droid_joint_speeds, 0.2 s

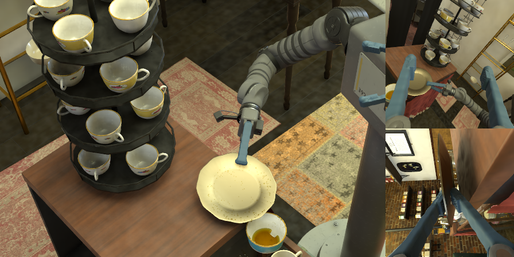R joints 21 40 -32 130 -139 37 -107, 518 -34 43, 60 80 -9, 7 -16 -98, 2. L joints 103 49 -11 133 -123 118 31, 310 170 463, 75 -63 -19, -55 -77 32, 124. Camera 1054 970 1480, -24 -62 -75, -90 43 -6

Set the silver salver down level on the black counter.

[-0.68, -0.10, 0.38, 0.09, -0.13, -0.43, 0.22, 1.00, 0.00, 0.00, 0.00, 0.00, 0.00, 0.00, 0.00, 0.00]
